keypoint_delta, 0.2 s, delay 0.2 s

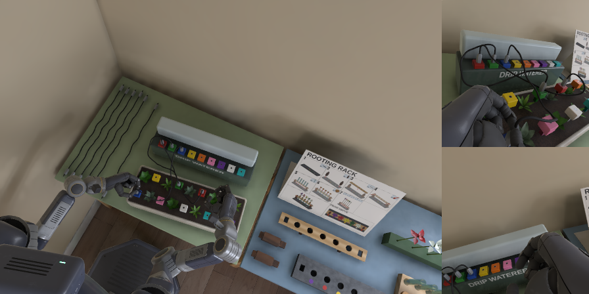R 66 1176 271, -56 63 54, 70 0 72, 12, tips 17 28 106, 17 66 108, 7 44 74, -10 41 66, -22 39 60. L -220 1330 306, 69 60 -41, -50 -1 -86, 0, tips 19 -37 104, 20 -48 105, 7 -45 62, -10 -43 56, -22 -42 51. Base. Camera 1477, 8 93 36, 100 -8 0

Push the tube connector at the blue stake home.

R501500502499500499499500499t500500500i500500500m500499499r500500500l500500500 L496512496503501506504503515t503473483i506524479m500500500r500500500l500500500
